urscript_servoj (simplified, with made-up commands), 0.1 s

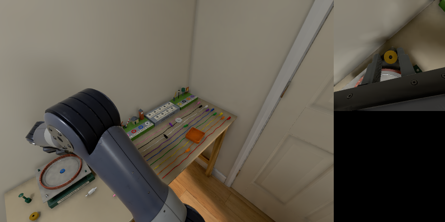R joints -21 39 78 -26 45 58, 618 138 872, 43 -17 -89, -37 -93 0, 31. Torso joints 390. Base. Camera 6 97 1428, 59 -52 -62, -66 -75 0
servoj([-0.3634, 0.6808, 1.3540, -0.4569, 0.7891, 1.0202])
rq_move(182)
set_torso([0.390])
set_base([0.000, 0.000, 0.0000])

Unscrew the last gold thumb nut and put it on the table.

servoj([-0.4129, 0.7802, 1.1888, -0.5264, 1.0641, 1.4763])
